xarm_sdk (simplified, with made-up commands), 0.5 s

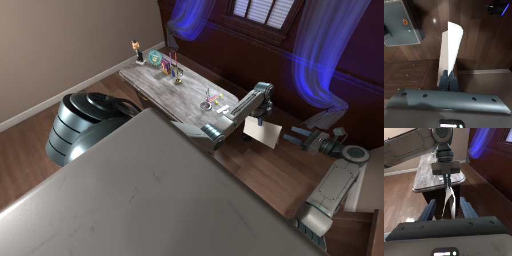R 657 -99 1051, 16 89 -43, 98 -17 0, 60. L 679 34 971, -7 -42 -91, 98 -18 0, 2. Camera 105 45 1614, 37 35 -86, 68 -73 0
right.set_servo_cartesian([656.7, -99.2, 1051.2, -179.8, -64.8, 79.8])
right.set_gripper_position(461)
left.set_servo_cartesian([679.0, 33.6, 970.9, 179.8, 25.0, 79.7])
left.set_gripper_position(13)

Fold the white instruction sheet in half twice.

right.set_servo_cartesian([673.9, -36.2, 1022.0, -179.8, -64.8, 79.9])
left.set_servo_cartesian([679.0, 33.7, 970.8, 179.8, 25.0, 79.7])
left.set_gripper_position(0)
